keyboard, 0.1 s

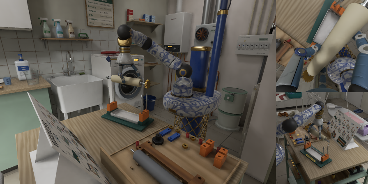R -70 190 807, 0 100 -1, 55 1 84, 100, tips 0 -11 148, 71 43 145, -67 43 144. Base. Camera 444, 0 30 95, 100 -1 0

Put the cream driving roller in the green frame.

> d1 f12 s1 x15
